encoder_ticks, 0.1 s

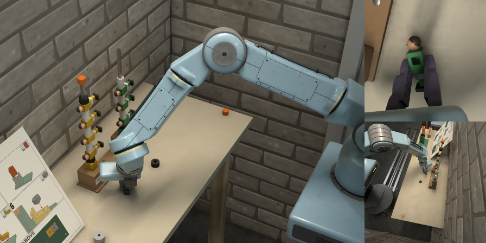R joints -14 63 26 84 -77 60 -68, 618 231 17, 21 -28 -94, -82 -57 -1, 17. Torso joints 505. Camera -48 1194 1150, 37 -69 -62, -88 -47 1
1893,2765,2343,3005,1167,2728,1270,17,505

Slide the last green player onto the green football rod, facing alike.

1903,2745,2361,3010,1167,2756,1260,9,506
